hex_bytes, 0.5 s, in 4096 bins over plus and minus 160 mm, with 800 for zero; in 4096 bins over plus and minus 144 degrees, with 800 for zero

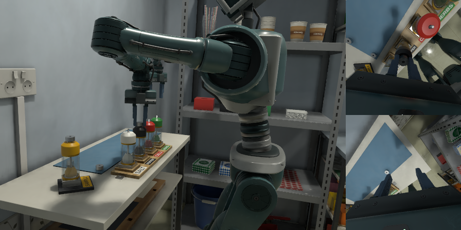R -81 163 1431, 0 100 0, 72 0 69, 65. L -111 214 1001, 0 100 0, 99 0 13, 23. Base. Camera 369, 1 18 98, 100 -5 0

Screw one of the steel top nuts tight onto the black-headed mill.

80080080080080080069C8067FE8047FF7FF7F6AB7800800800
